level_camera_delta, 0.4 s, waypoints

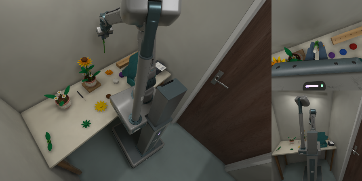R -204 618 978, -24 86 45, 88 0 47, 9. Base. Camera 1019, 6 79 61, 100 -8 0

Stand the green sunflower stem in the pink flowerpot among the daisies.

R416420407505492504497 B500500500
